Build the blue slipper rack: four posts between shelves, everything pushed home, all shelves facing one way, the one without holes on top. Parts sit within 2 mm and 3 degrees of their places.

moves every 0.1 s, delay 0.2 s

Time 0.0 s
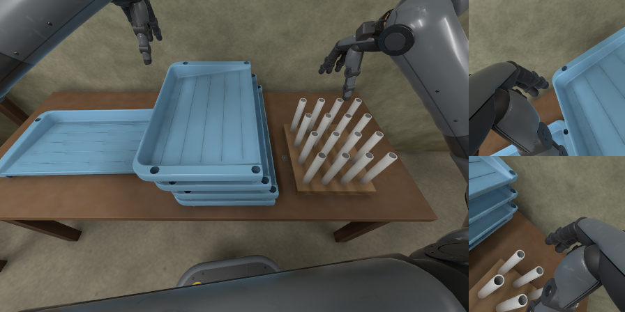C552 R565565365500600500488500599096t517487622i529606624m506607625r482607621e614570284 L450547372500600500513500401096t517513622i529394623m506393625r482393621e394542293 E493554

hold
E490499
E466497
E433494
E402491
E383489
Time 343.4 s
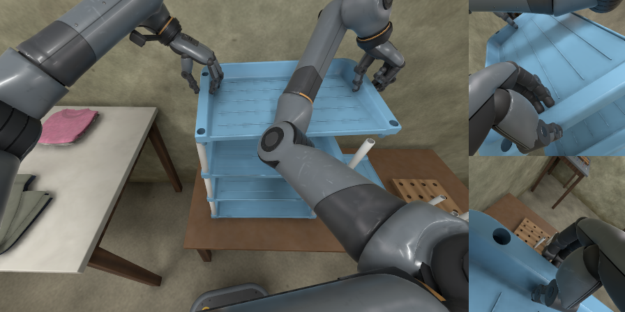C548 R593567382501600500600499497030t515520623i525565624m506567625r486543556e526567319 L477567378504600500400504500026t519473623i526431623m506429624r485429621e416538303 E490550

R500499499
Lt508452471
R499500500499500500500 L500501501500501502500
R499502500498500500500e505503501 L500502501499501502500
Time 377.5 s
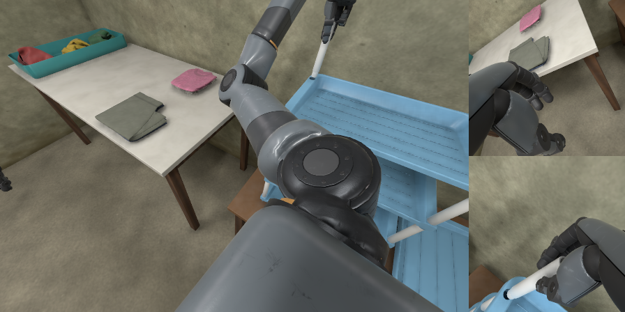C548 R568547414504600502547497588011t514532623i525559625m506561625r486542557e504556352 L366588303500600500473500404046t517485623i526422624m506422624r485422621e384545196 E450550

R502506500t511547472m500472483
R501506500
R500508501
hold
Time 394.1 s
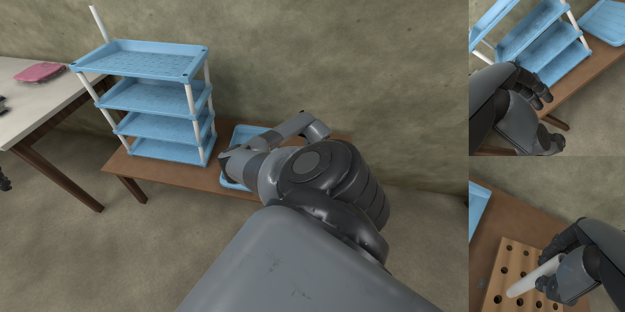C548 R584652402500600501553499585012t516534622i525563624m506561624r486542557e500593333 L366588303500600500473500404046t517485623i526422624m506422624r485422621e384545196 E450550

R500445500e495481512
R501445500e497480513
R501446500
R500445500
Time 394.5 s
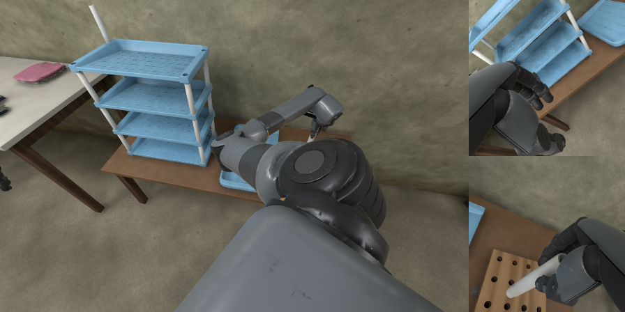C548 R584628402500600501553499585012t516534622i525563624m506561624r486542556e497585338 L366588303500600500473500404046t517485623i526422624m506422624r485422621e384545196 E450550

R499445500500499500500
R498445499
R497445499
R496445499t510546472m500474485e502474512
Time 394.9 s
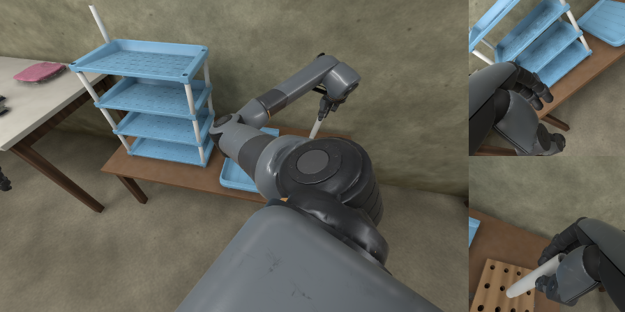C548 R584604402500600501552499585012t516534622i525563624m506561624r486542556e498576343 L366588303500600500473500404046t517485623i526422624m506422624r485422621e384545196 E450550

R495446498500499500500e503472512
R495446498
R494446498
R492445497499499501500
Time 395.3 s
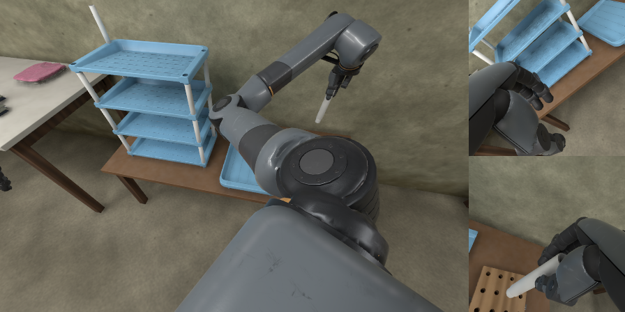C548 R582581401500600501552499586012t517534622i525563624m506561624r486542556e498565348 L366588303500600500473500404046t517485623i526422624m506422624r485422621e384545196 E450550

R490446496
R488447496500499500500
R485448495501498500500
R481451493
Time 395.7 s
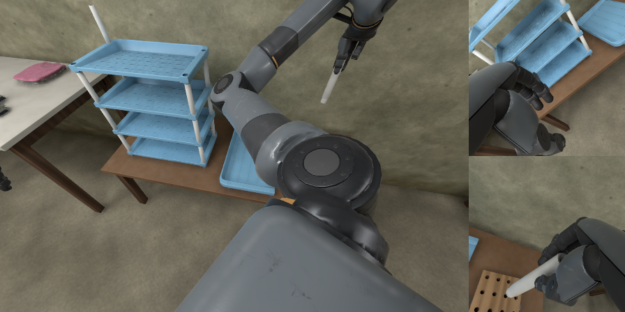C548 R578557399500600500551500586012t517534622i525563624m506561624r486542556e500553351 L366587303500600500473500404046t517485623i526422624m506422624r485422621e384545196 E450550

R476462491500499500500e488477496
R475475490500499500500e480479491
R483488494e485485493
hold
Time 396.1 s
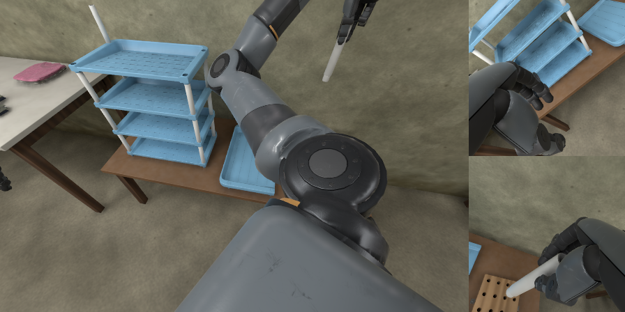C548 R569539396500600500549499587012t517534622i525563624m506561624r486542556e495544350 L366588303500600500473500404046t517485623i526422624m506422624r485422621e384545196 E450550

hold
hold
hold
hold
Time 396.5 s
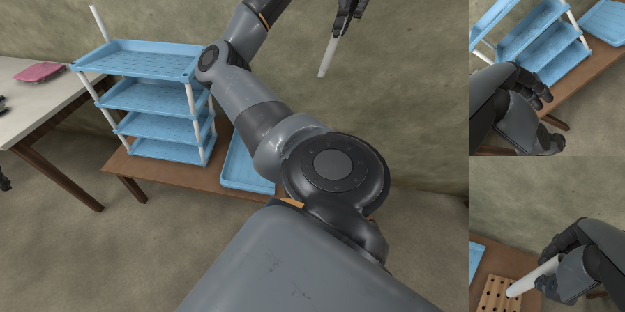C548 R567536395500600500549500587012t517534623i525563624m506561624r486542556e494542349 L366587303500600500473500404046t517485623i526422624m506422624r485422621e384545196 E450550

R499499498
R499500498m500474484
hold
hold
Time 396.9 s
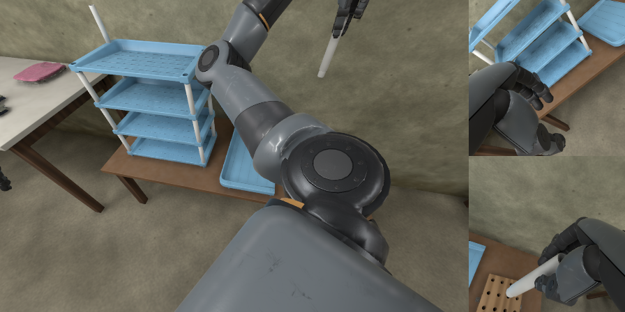C548 R567536395500600501549499587012t517534623i525563624m506561624r486542556e494542349 L366587303500600500473500404046t517485623i526422624m506422624r485422621e384545196 E450550

hold
hold
B504500503
B511500507
B519500513
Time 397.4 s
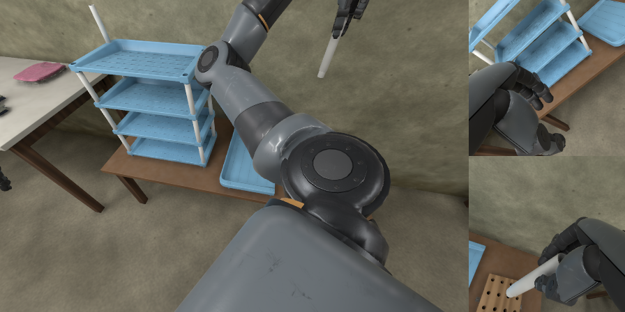C548 R566537395500600500549499587012t517534623i525563624m506561624r486542556e493542349 L366587303500600500473500404046t517485623i526422624m506422624r485422621e384545196 E450550

B527500519
B535501525
R496500502 L497502500 B541501529
L498501499 B547501532
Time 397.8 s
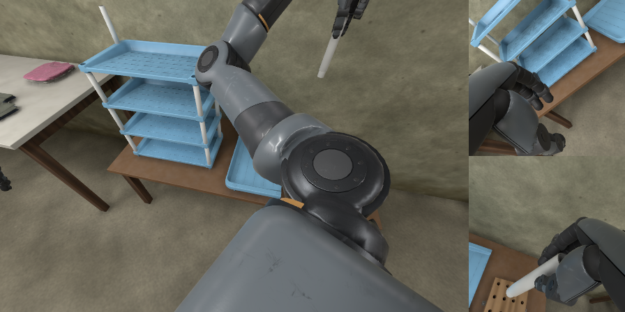C548 R566537395500600501549500587012t517534623i525563624m506561624r486542556e490542350 L366587303500600500473500404046t517485623i526422624m506422624r485422621e382545196 E450550

B553502534
R499500500500499500500 B558502539
B562502541
L498501500 B565503542
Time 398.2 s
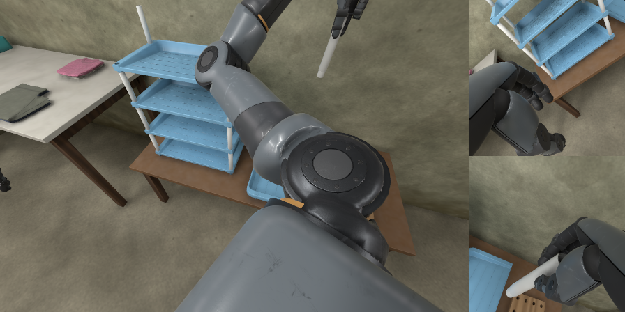C548 R566537395500600501549500587012t517534623i525563624m506561624r486542556e488542351 L365587303500600500473500404046t517485623i526422624m506422624r485422621e382545196 E450550

B567503545
B569503546
B570503544
B569503545
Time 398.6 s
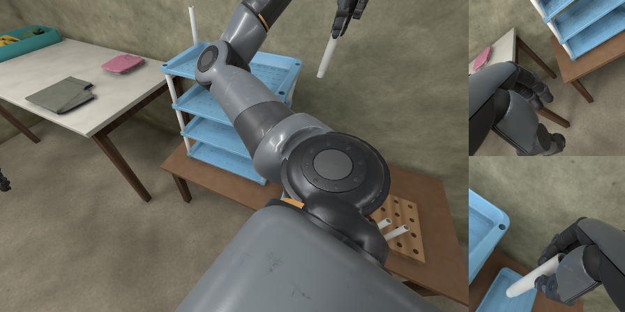C548 R566537395500600500548500588012t517534623i525563624m506561624r486542556e493542348 L365587302500600500473500404046t517485623i526422624m506422624r485422621e384545195 E450550

Rt509545472m500473483 B567503545
R500499499 B565503543
B562503540
B558502537
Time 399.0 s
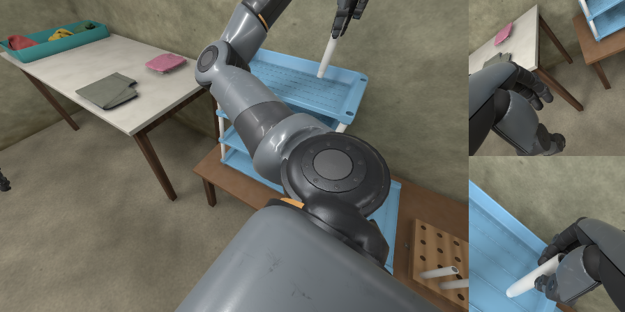C549 R566537395500600500548500588012t517534623i525563624m506561624r486542556e489542350 L366588302500600500473500404046t517485623i526422624m506422624r485422621e382545195 E450550

B553502534
B548502531
B542502527
B535501522
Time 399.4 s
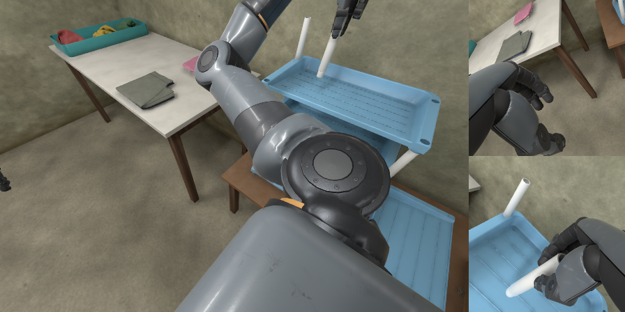C549 R566537395500600500548500588012t518534623i525563624m506561624r486542556e491542350 L366588302500600500473500404046t517485623i526422624m506422624r485422621e383545195 E450550

R502499498 B527501516
R504499498 L503498500 B520501512
B512501508
Rt507545473i498471486
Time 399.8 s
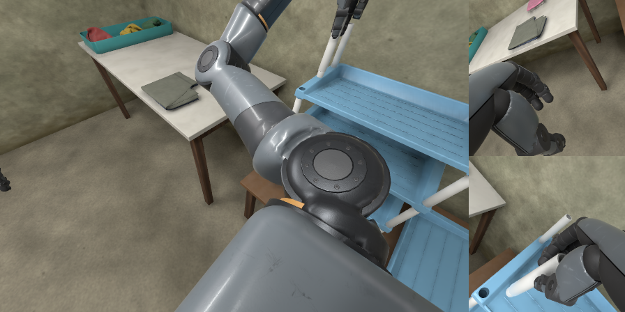C548 R566537395500600500548500588012t518534623i525563624m506561624r486542556e493542349 L366588302501600500473500404046t517485623i526422624m506422624r485422621e385545195 E450550

hold
hold
R501500499
hold
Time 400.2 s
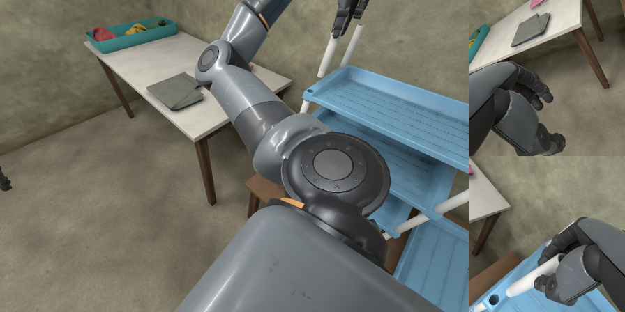C548 R566536395500600500548500588012t517534623i525563624m506561624r486542556e494542349 L366587303500600500473500404046t517485623i526422624m506422624r485422621e384545196 E450550

hold
hold
hold
hold
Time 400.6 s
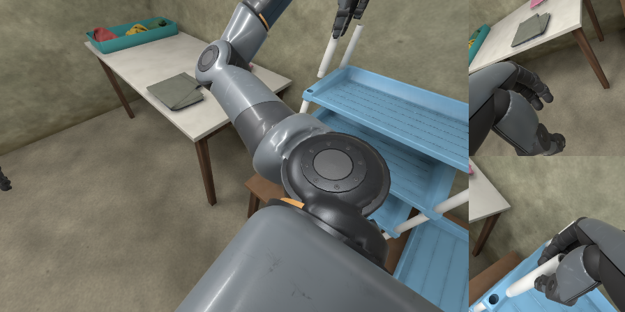C548 R567537395500600500548500588012t517534623i525563624m506561624r486542556e494542349 L366587303500600500473500404046t517485623i526422624m506422624r485422621e385545195 E450550

hold
R498496505 B500500500
R497496510500499500500
R498510508
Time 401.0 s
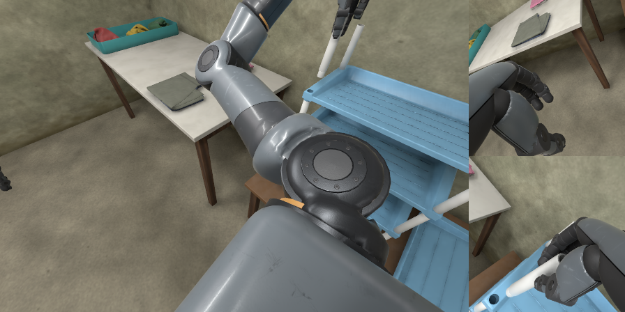C548 R566536395500600500548500588012t517534623i525563624m506561624r486542556e494542349 L366587303500600500473500404046t517485623i526422624m506422624r485422621e384545196 E450550

R500524503
R500520500
hold
hold
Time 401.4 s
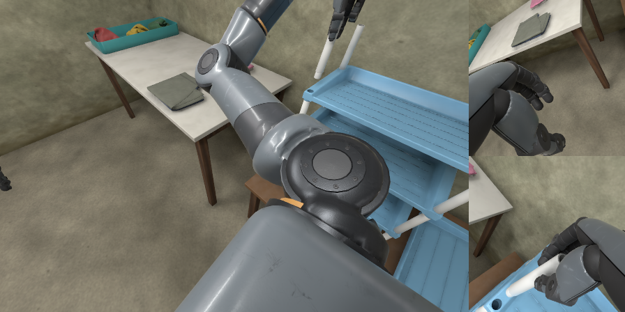C548 R566542398500600500547500588012t517534623i525563624m506561624r486542556e493546348 L366587303500600500473500404046t517485623i526422624m506422624r485422621e384545196 E450550

hold
hold
hold
R501500501
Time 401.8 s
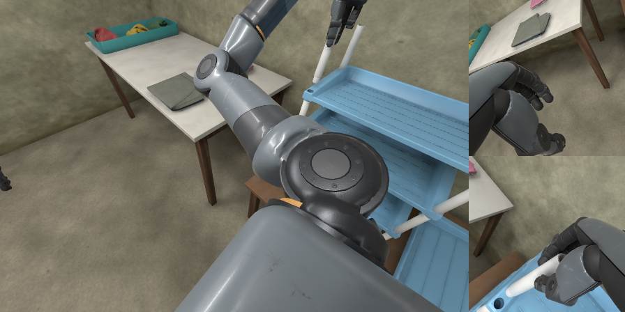C548 R566542398500600501547499588012t517534623i525563624m506561624r486542556e493546348 L366587303500600500473500404046t517485623i526422624m506422624r485422621e384545196 E450550

hold
hold
hold
R496502496
R491504491501500499500
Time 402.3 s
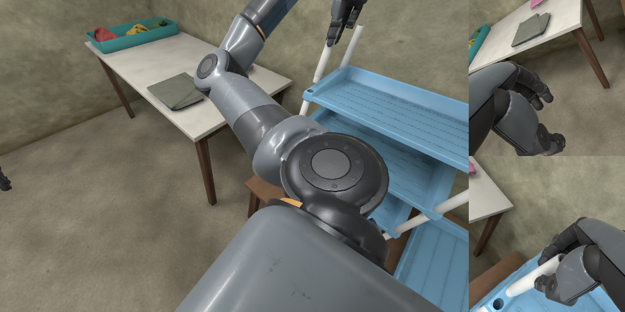C548 R566542398500600501547500588012t517534623i525563624m506561624r486542556e493546348 L366587303500600500473500404046t517485623i526422624m506422624r485422621e384545196 E450550

R488505489501500498500
R489505489501500498500
R493505492
R498506497
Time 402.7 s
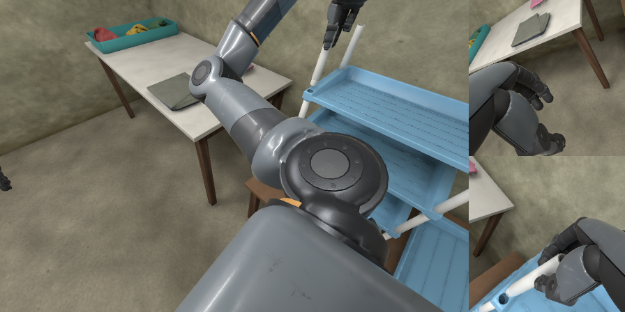C548 R562544394502600502547498588012t517534623i525563624m506561624r486542556e488550345 L366587303500600500473500404046t517485623i526422624m506422624r485422621e384545196 E450550

R502506500
R503506501t507545474m500473482
R502505500
R501505500
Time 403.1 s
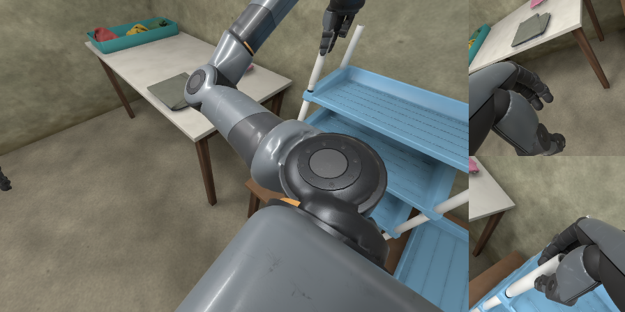C548 R561547393502600502547497588012t517534623i525563624m506561624r486542556e487552345 L366587303500600500473500404046t517485623i526422624m506422624r485422621e384545196 E450550

R501505500t507543476i498473487m500474483
R500505500t506537482i498476490m500477486r500501499
R500504500t505532486i498479491m500479487
hold
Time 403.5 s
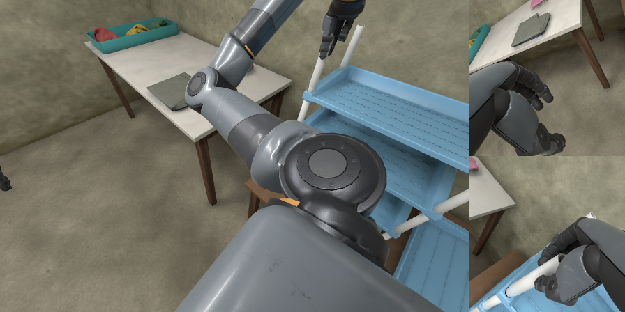C548 R562549393502600502547497588012t517533623i525563624m506561624r486543556e487553344 L366587303500600500473500404046t517485623i526422624m506422624r485422621e384545196 E450550

Rm500480488
hold
Rt503527490i499485495m500485492
R500501500t501509498i500495499m500495498
